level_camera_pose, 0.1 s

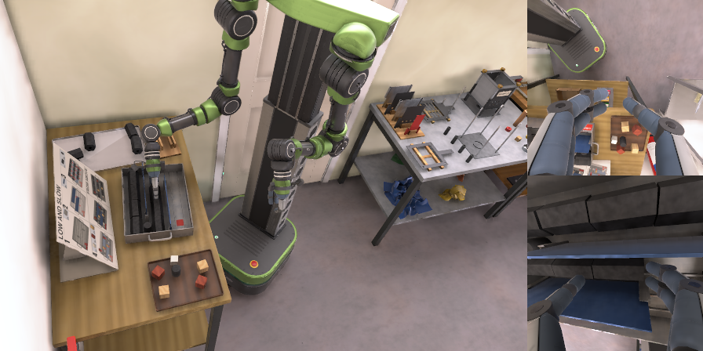R -235 1419 1079, 6 97 -22, -24 23 94, 85, tips 0 -51 145, 12 50 146, -12 50 147. L 238 1221 905, 0 100 0, 26 0 -96, 21, tips 0 20 146, 12 -18 146, -12 -19 147. Base. Camera 1484, 12 76 64, 99 -16 0
R441855520506597478476523594085t500500500i500500500m500500500 L559805476500600500526500404021t500500500i500500500m500500500 B500500500

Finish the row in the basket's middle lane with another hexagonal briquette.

R440843522504598479478521595085t500499500
